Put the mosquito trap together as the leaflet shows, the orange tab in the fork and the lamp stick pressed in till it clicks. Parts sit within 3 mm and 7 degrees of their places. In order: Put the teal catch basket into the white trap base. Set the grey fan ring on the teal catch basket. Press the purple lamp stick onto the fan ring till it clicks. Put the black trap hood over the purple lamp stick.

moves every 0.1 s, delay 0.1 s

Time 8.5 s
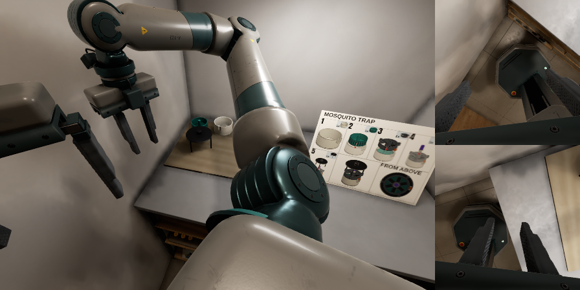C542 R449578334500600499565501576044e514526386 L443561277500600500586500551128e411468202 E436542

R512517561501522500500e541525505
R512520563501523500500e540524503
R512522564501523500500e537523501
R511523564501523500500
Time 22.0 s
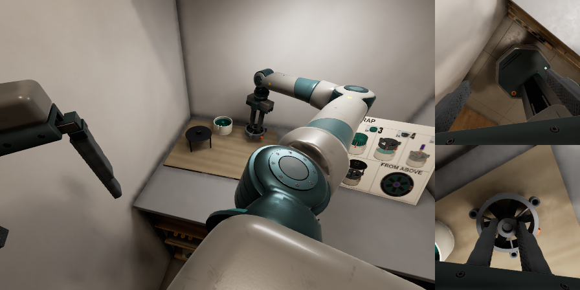C542 R548634431500600500563500422033e595562359 L443560277500600500586500551128e409468202 E436542

R456460518500526500500
R449469520500526500500
R446477522500527500500
R443485522501527500500
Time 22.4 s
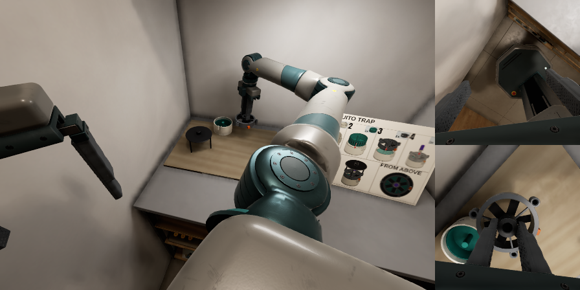C542 R532621438500600500536500407033e585559368 L443561277500600500586500551128e410469202 E436542

R443492523501527500500
R447502521501526500500
R453510519501525500500
R467517513501522500500
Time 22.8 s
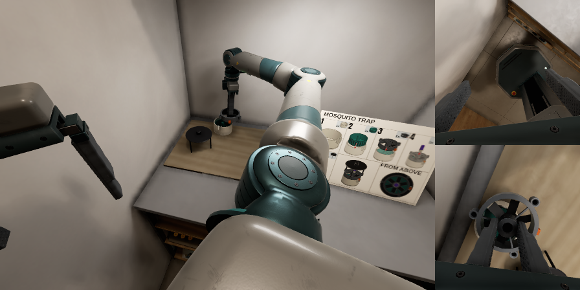C542 R513620446500600500504500400033e568556379 L443561277500600500586500551128e410468202 E436542

R481518507501517501500
R493512502501510501500 L501499498
hold
R500500498
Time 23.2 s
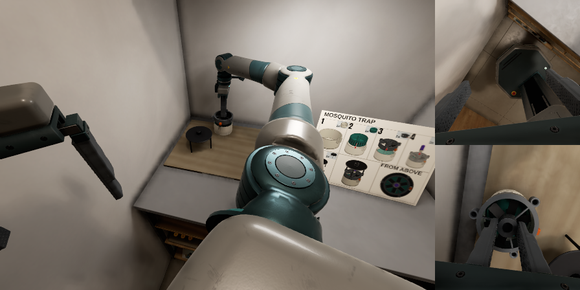C543 R506626449500600500485500401033e560555382 L443561277500600500586500551128e410468201 E436542

hold
hold
hold
R501501499500501500500
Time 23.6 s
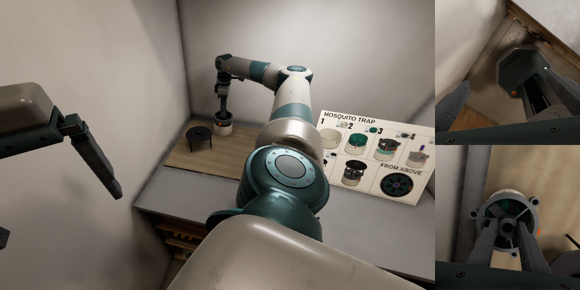C542 R506626449500600500485500401033e560555382 L443561277500600500586500551128e410468202 E436542

R501503499
R500503498
R500501498
hold
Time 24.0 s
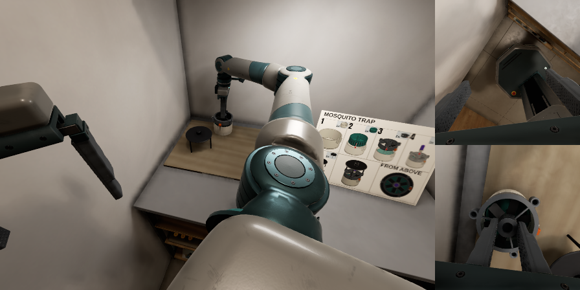C543 R506627449500600500484500401033e560555382 L443561277500600500586500551128e410468202 E436542

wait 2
R501500499
R500501499
R500503499
R500504499
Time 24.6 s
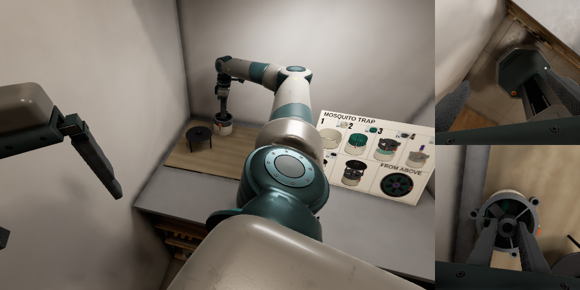C543 R506628449500600500484500401033e560555382 L443561277500600500586500551128e410468202 E436542

R501504498
R501503498
hold
hold
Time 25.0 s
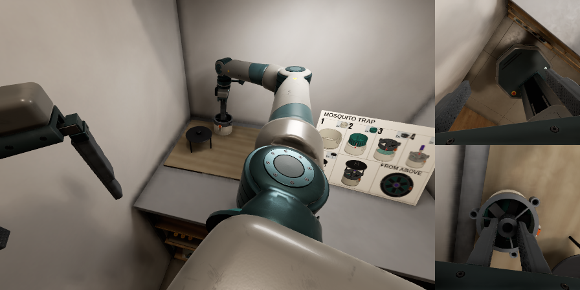C542 R506630449500600500484500401033e560556382 L443561277500600500586500551128e410468202 E436542

R500500499
hold
hold
R500498499
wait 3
R501499498500500500527
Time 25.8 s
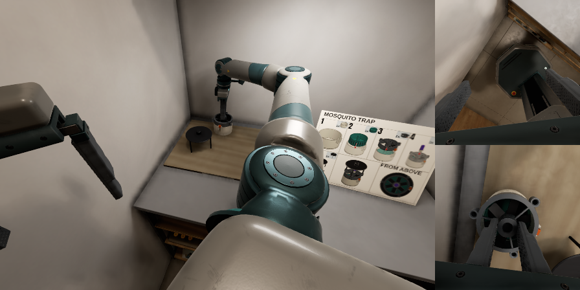C543 R506630449500600500484500401032e559555382 L443561277500600500586500551128e410468202 E436542

hold
hold
hold
R501494499500501500486
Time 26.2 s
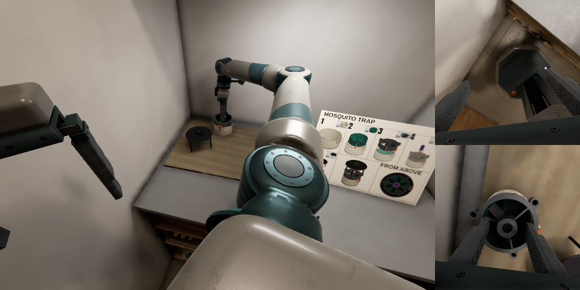C542 R506630449500600500484500401059e559556382 L443561277500600500586500551128e410468202 E436542

R501485498500502500500
R503476492500504500500
R511473478500507500500
R519477463500509500500
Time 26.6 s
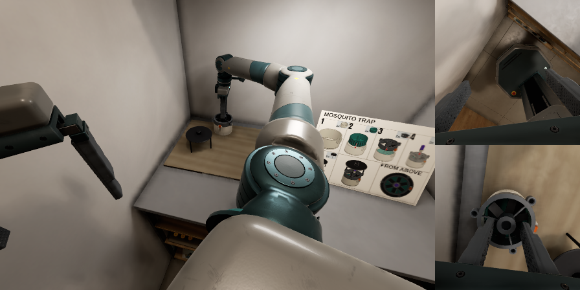C543 R507625448500600500481500402045e560555382 L443561277500600500586500551128e410468201 E436542

R528484450500511500500
R532491442500511500500
R534497438500511500500e552506467
R533501437499511500500e549508465
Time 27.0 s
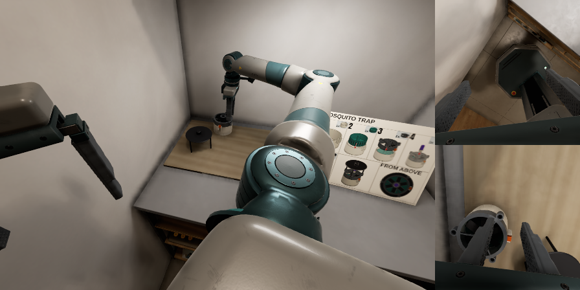C542 R516620431500600501469501405045e576556374 L443561277500600500586500551128e410468202 E436542

R533503437499511500500e548508462
R533505437498511500500e544507461
R534508437498511500500e543507458
R533509437499510500500e542505455
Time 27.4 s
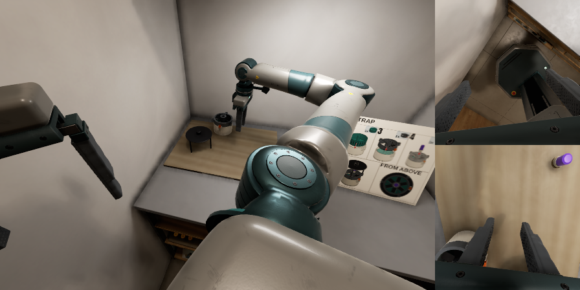C542 R527622411500600501457501410045e593559361 L443561277500600500586500551128e410469202 E436542

R533512437499510500500e539506453
R532513439499511500500e537507451
R530515443499511500500e533505452
R526518451499510500500e527505457
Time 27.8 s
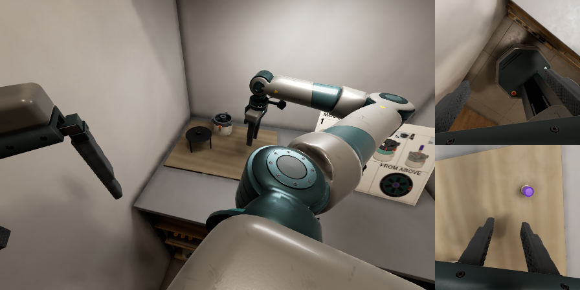C542 R538626390500600501445501416045e607561345 L443561277500600500586500551128e409469202 E436542

R518518465499508500500e517505470
R510516479499506500500
R504510491
R502505496499502500500
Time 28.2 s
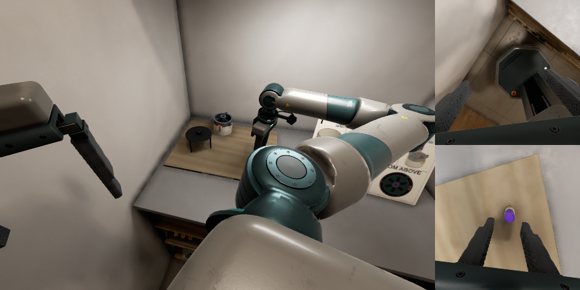C542 R544632379500600501438501422045e615562333 L442561277500600500586500551128e409469202 E436542

hold
hold
hold
R501508497
R502518496
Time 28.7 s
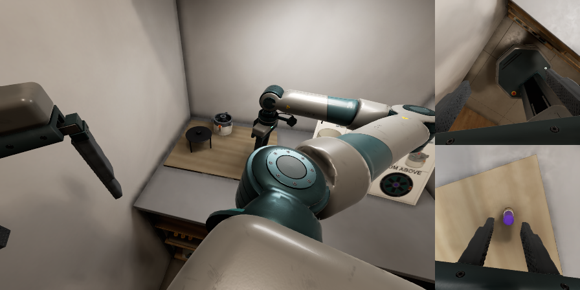C542 R544633378500600500437500422045e615563332 L443561277500600500586500551128e409469202 E436542

R502526496e500509498
R501526497
R500521498
R500513499
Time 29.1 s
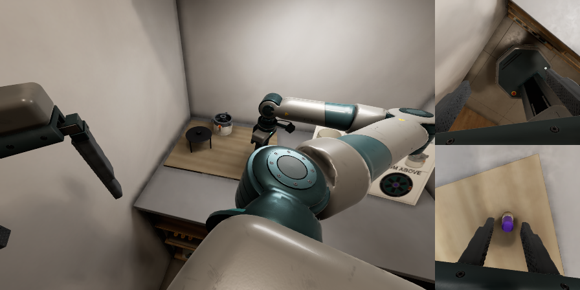C542 R545641378500600500437500422045e615565332 L443561277500600500586500551128e409469202 E436542

R500506499
hold
hold
R501499499500500501460
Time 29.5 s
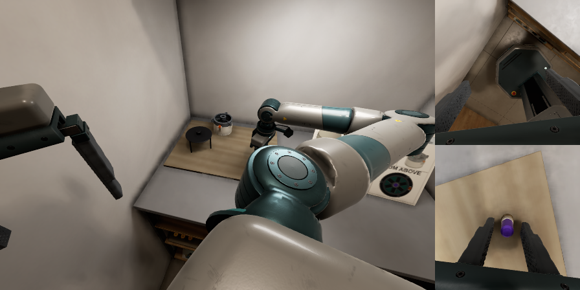C542 R544645378500600500437500422045e615566332 L443561277500600500586500551128e409469202 E436542

R501499498500500501460
R501499499500500500475
hold
R500499499
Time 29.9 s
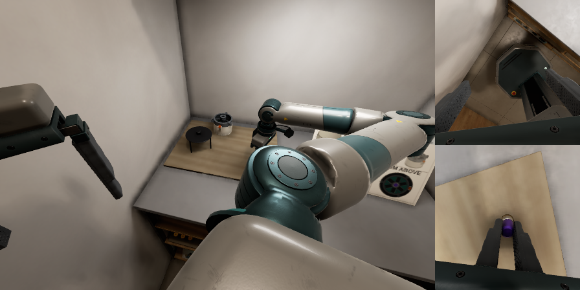C542 R545645378500600500437500422018e615566331 L443561277500600500586500551128e409469202 E436542

hold
hold
R500485500500502500500
R498471504500504500500e500494503
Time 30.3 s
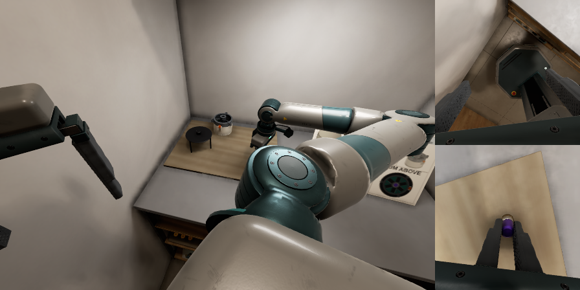C542 R545645378500600500437500422018e615566332 L443561277500600500586500551128e409469202 E436542

R491460516500507500500e493495515
R483457530500508500500
R476460543500510500500
R472466551500510500500
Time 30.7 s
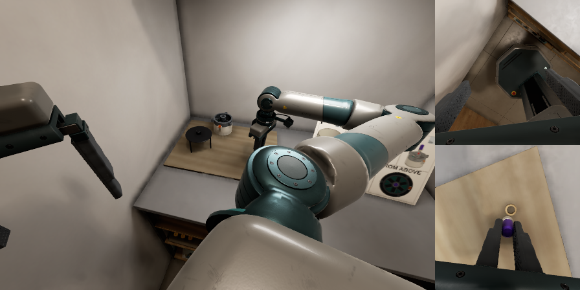C542 R542633383500600500432500427018e613563336 L442561277500600500586500551128e409469203 E436542

R470472554501511500500e464493549
R469475556501511500500e461495548
R468478557501511500500e459495546
R468480558501511500500e457492544
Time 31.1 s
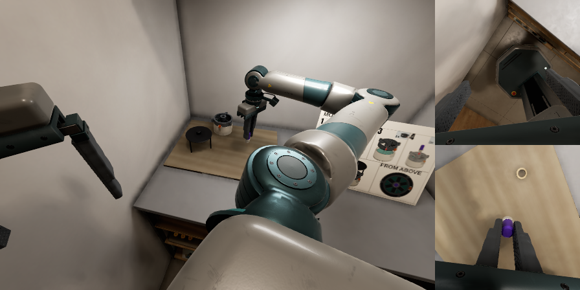C542 R532623401500600499423499436018e601560353 L443561277500600500586500551128e410469202 E436542

R468484558501511500500e454492542
R468486559502511500500e451493540
R468488559502510500500
R469490559502510499500
